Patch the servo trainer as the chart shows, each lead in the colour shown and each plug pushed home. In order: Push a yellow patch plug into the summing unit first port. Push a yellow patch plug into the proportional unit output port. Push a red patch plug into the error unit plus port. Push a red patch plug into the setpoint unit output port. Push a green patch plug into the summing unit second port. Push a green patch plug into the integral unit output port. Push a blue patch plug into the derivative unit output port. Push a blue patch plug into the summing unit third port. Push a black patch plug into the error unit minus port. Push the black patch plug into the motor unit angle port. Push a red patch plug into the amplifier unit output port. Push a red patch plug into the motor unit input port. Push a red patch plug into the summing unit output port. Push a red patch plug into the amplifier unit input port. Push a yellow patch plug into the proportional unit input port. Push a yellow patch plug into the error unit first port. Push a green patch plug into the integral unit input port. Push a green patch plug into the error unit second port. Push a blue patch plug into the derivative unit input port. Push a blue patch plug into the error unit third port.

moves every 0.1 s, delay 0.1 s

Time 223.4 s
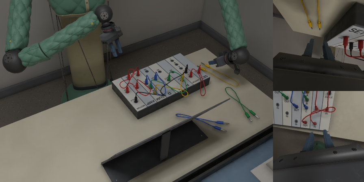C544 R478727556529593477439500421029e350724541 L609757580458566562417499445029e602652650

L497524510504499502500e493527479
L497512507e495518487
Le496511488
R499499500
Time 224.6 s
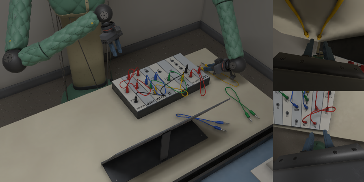C544 R478726556529593477439500421029e350723541 L604776590442557558429500429029e601663650

L493508507500498500500e498514499
L495503504
hold
hold
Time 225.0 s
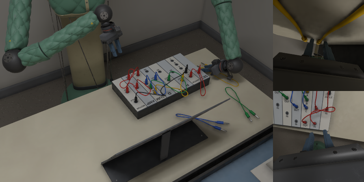C544 R478726556529593477439500421029e349723541 L602780592440557556432501427029e602666654

L499497501500500500471
hold
hold
hold
hold
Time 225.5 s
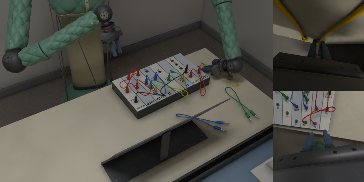C544 R478726556529593477439500421029e350723541 L602780592440557556432501427013e602666654

hold
L499498501
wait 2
L499486501
L498472500499500499500
L497459500495501495500
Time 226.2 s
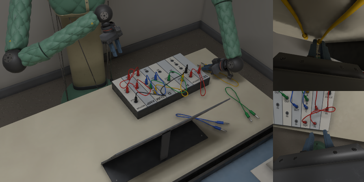C544 R478727556529593477439500421029e350724541 L602776592440557556432501427013e602665655

L495451501492502491500
L494446500487503487500
L492445499483504484500
L489445496481504482500
